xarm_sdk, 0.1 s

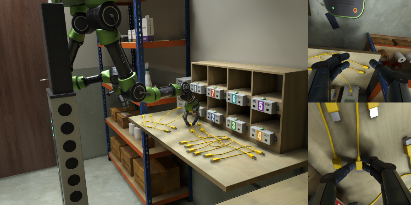R 607 -78 879, 0 15 -99, -96 27 4, 13, tips 0 -17 145, 12 14 147, -12 13 147. L 284 218 977, 27 0 -96, 0 100 0, 46, tips 0 32 145, 12 -32 146, -12 -31 146. Base. Camera -248 -1444 1402, 40 89 -23, 91 -42 -5
right.set_servo_cartesian([606.6, -77.8, 878.6, 177.6, 8.5, -105.9])
right.set_gripper_position(89)
right.move_thumb(0.0, -17.1, 145.3)
right.move_index(11.5, 13.5, 146.9)
right.move_middle(-11.5, 13.0, 147.0)
left.set_servo_cartesian([283.6, 218.4, 977.4, -180.0, 15.8, -179.8])
left.set_gripper_position(312)
left.move_thumb(0.0, 32.1, 145.0)
left.move_index(11.5, -31.6, 146.1)
left.move_middle(-11.5, -31.1, 146.3)
base.move(0.0, 0.0, 0.0)

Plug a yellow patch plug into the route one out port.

right.set_servo_cartesian([606.8, -77.9, 877.9, 177.7, 8.5, -105.9])
right.set_gripper_position(5)
right.move_thumb(0.0, -7.1, 141.3)
right.move_index(11.5, 5.5, 143.9)
right.move_middle(-11.5, 5.0, 144.0)
left.set_servo_cartesian([283.8, 218.2, 977.4, -180.0, 15.8, -179.8])
left.set_gripper_position(313)
left.move_thumb(0.0, 32.7, 145.1)
left.move_middle(-11.5, -31.4, 146.3)
base.move(0.0, -0.1, 0.0)
